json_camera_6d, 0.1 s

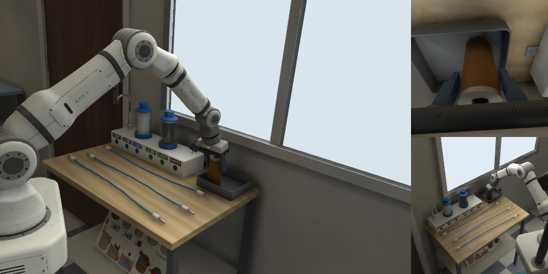R 40 110 1302, 14 81 56, -78 -26 57, 59. Camera 616, 8 -94 -33
{"arm": {"position": [0.040, 0.110, 1.302], "rotation": [-0.612, 0.521, -0.594, -0.777, -0.261, 0.572], "gripper": 0.059}}

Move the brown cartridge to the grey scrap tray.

{"arm": {"position": [0.040, 0.110, 1.302], "rotation": [-0.613, 0.522, -0.594, -0.777, -0.261, 0.572], "gripper": 0.076}}
